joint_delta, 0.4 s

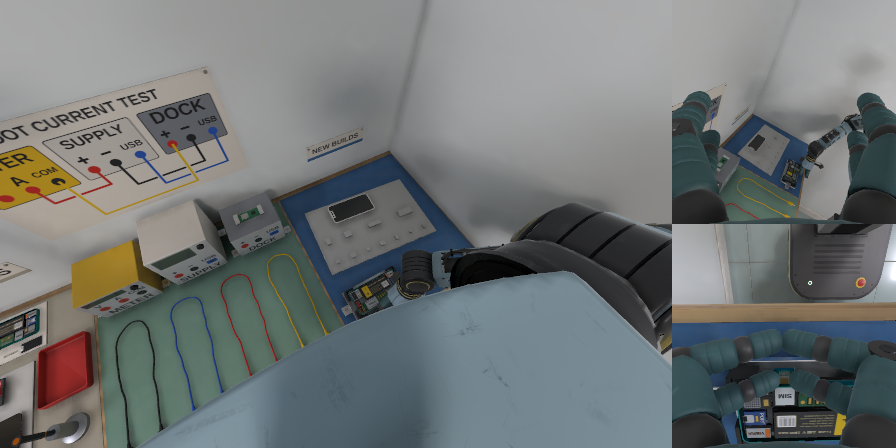R joints -24 61 -40 122 31 -66 -38, 160 -257 22, -13 2 -99, 0 100 2, 0, tips 19 -8 107, 19 6 107, -19 11 110, -19 -11 110. L joints 42 52 18 93 -51 94 -99, 427 312 673, 25 -96 -7, -88 -26 40, 112, tips 19 66 131, 19 -66 131, -19 -66 131, -19 66 131. Torso joints 921. Base. Head -28 60. Camera 111 -31 742, 44 -24 -87, -48 -88 0

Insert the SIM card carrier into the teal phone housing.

R500500500500500500500514t500492502i500509502m500504499r500496499 B500500500
